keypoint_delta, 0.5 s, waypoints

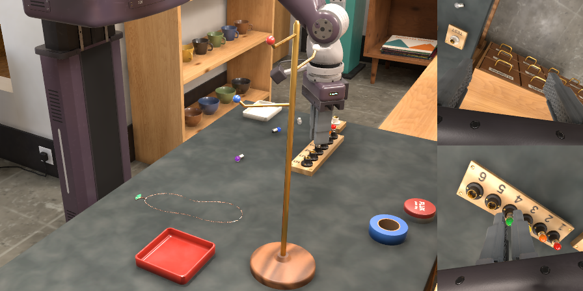R 197 475 977, 1 100 0, -22 0 97, 11. L 272 324 1263, 0 100 -1, 26 1 97, 94. Camera 526, 0 45 89, 100 1 0

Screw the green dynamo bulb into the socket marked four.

R501499500496500503500501495 L500500500
